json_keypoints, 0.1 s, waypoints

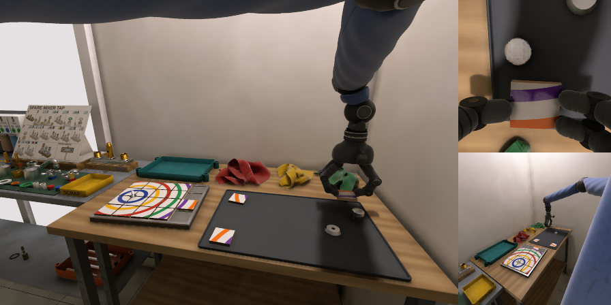R 942 -532 57, 0 0 -100, -32 95 0, 46, tips 0 -35 159, 15 34 160, -15 34 160. Base. Camera 225 -571 390, 79 54 -29, 56 -83 -1
{"arm": {"points": [942.0, -531.2, 176.8, 952.4, -562.8, 56.9, 931.5, -500.2, 56.8], "thumb": [0.0, -34.8, 158.6], "index": [15.2, 33.7, 160.1], "middle": [-15.2, 33.7, 160.2]}, "base": [0.0, 0.0, 0.000]}

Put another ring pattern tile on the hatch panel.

{"arm": {"points": [934.6, -515.6, 189.3, 942.6, -540.0, 69.3, 924.8, -491.9, 69.3], "thumb": [0.0, -30.1, 156.7], "index": [15.2, 31.1, 159.4], "middle": [-15.2, 29.5, 159.0]}, "base": [0.0, 0.6, 0.000]}
